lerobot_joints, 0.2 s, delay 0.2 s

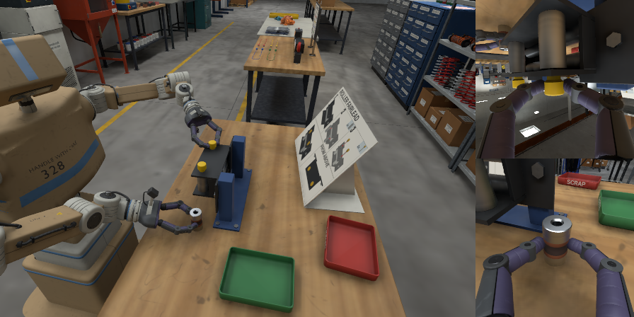R joints 101 33 -112 112 -7 -57 -159, 593 -111 35, 92 29 -28, 30 -95 0, 26, tips 0 -20 145, 0 23 146. L joints 94 41 -63 97 -49 -7 5, 588 112 157, 63 -67 -39, 73 68 1, 19, tips 0 17 145, 0 -18 146. Torso joints 322. Base. Camera 816 -610 627, -16 80 -57, 98 21 3
{"right_j1.pos": 101.2, "right_j2.pos": 33.4, "right_j3.pos": -111.7, "right_j4.pos": 112.4, "right_j5.pos": -7.3, "right_j6.pos": -57.5, "right_j7.pos": -158.6, "right_grip.pos": 21, "right_thumb_x.pos": 0.0, "right_thumb_y.pos": -20.1, "right_thumb_z.pos": 145.3, "right_index_x.pos": 0.0, "right_index_y.pos": 22.8, "right_index_z.pos": 146.4, "left_j1.pos": 94.3, "left_j2.pos": 41.3, "left_j3.pos": -63.1, "left_j4.pos": 97.1, "left_j5.pos": -49.5, "left_j6.pos": -6.8, "left_j7.pos": 4.7, "left_grip.pos": 15, "left_thumb_x.pos": 0.0, "left_thumb_y.pos": 17.1, "left_thumb_z.pos": 145.1, "left_index_x.pos": 0.0, "left_index_y.pos": -18.1, "left_index_z.pos": 145.7, "t1.pos": 321.9, "forward.pos": 0.0, "left.pos": 0.0, "turn_left.pos": 0.0}

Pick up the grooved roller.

{"right_j1.pos": 104.9, "right_j2.pos": 34.3, "right_j3.pos": -102.4, "right_j4.pos": 114.0, "right_j5.pos": -26.5, "right_j6.pos": -55.5, "right_j7.pos": -146.7, "right_grip.pos": 9, "right_thumb_x.pos": 0.0, "right_thumb_y.pos": 5.9, "right_thumb_z.pos": 132.5, "right_index_x.pos": 0.0, "right_index_y.pos": -17.2, "right_index_z.pos": 125.4, "left_j1.pos": 95.4, "left_j2.pos": 40.8, "left_j3.pos": -63.1, "left_j4.pos": 96.6, "left_j5.pos": -51.0, "left_j6.pos": -6.4, "left_j7.pos": 5.4, "left_grip.pos": 3, "left_thumb_x.pos": 0.0, "left_thumb_y.pos": -8.7, "left_thumb_z.pos": 132.0, "left_index_x.pos": 0.0, "left_index_y.pos": 19.0, "left_index_z.pos": 124.6, "t1.pos": 321.8, "forward.pos": -0.1, "left.pos": -0.1, "turn_left.pos": 0.0}
